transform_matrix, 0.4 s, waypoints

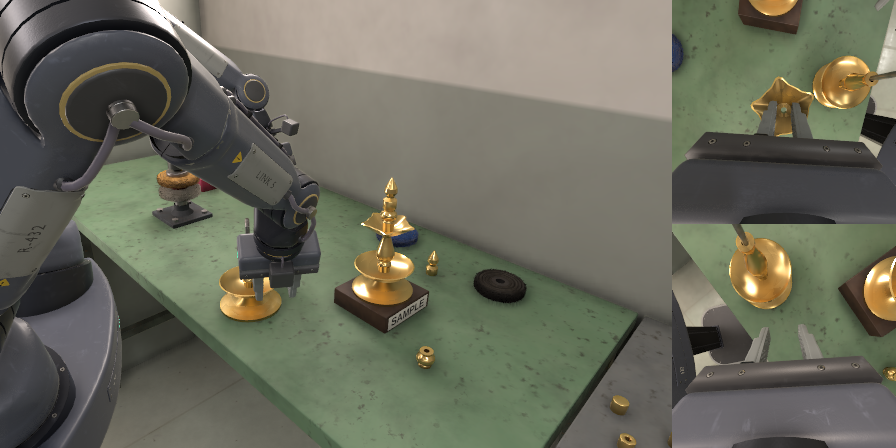R 418 -42 97, 5 43 -90, 99 -12 0, 40. L 482 182 134, 18 -33 -93, -88 -48 0, 20. Base. Camera 272 -656 510, 33 84 -43, 94 -35 4
right matrix: 0.111 0.993 0.051 0.418 0.895 -0.122 0.430 -0.042 0.433 -0.002 -0.901 0.097; gripper: 0.040
left matrix: 0.443 -0.878 0.182 0.482 -0.814 -0.479 -0.329 0.182 0.376 -0.002 -0.927 0.134; gripper: 0.020
base: 0.000 0.000 0.000

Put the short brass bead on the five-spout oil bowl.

right matrix: 0.279 0.952 0.123 0.507 0.868 -0.305 0.392 -0.112 0.411 -0.003 -0.912 0.105
left matrix: 0.443 -0.878 0.180 0.431 -0.813 -0.478 -0.332 0.112 0.378 0.001 -0.926 0.219; gripper: 0.000
